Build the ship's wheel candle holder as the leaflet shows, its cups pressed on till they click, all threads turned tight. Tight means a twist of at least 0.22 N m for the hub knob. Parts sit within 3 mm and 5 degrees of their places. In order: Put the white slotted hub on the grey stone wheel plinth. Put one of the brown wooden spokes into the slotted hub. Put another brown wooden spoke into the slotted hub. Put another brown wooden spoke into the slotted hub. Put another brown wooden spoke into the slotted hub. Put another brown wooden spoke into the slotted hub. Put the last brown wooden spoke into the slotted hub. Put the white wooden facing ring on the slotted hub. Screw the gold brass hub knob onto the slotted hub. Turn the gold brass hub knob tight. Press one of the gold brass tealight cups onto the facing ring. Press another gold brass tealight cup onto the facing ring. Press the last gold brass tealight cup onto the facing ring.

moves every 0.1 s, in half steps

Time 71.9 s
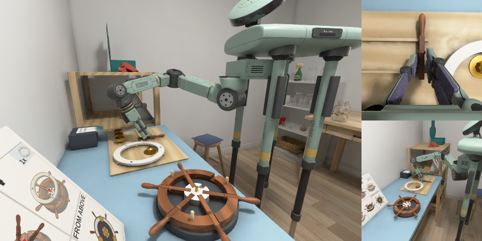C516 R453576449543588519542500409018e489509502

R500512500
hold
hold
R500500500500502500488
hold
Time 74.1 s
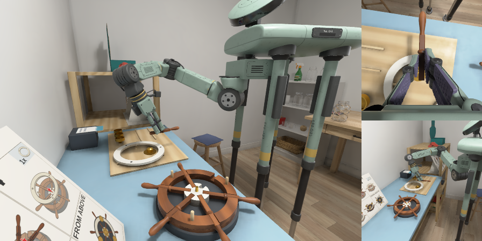C516 R477557415539588526555501416011e484496483

R576498387498488500500e472496411
R576498389500488498500e475498404
R576500389500486498500e472518397
R576500387498486500500e474534390
R576500387498486500500e485524385
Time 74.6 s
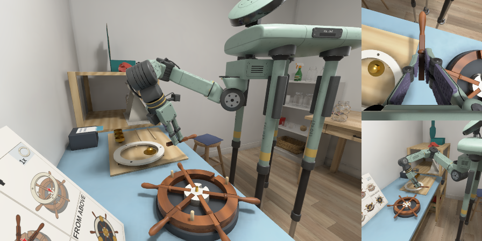C516 R496557386536588531565501424011e477498457

R578500389498486500500
R578502389498486500500
R571514396498488500500e515514383
R564526405500490498500e520518390
R548542431498492498500
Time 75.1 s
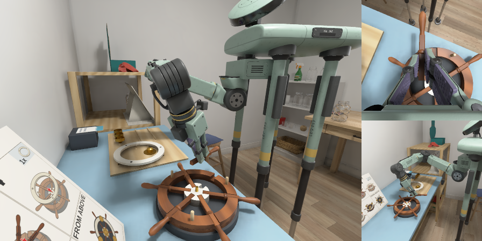C516 R515559359532588535573501432011e479502427

R530552454498494500500
R511550478
R503536494
R500520500
hold
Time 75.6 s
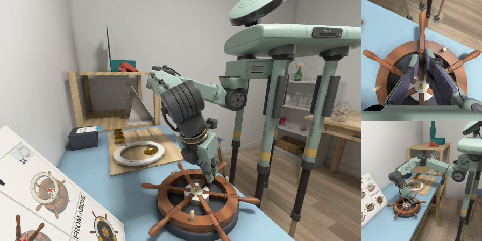C516 R519569353531588535575500434011e480508419

hold
hold
R500506500500498500500
R500512498
R500514498500498500500
R498514500
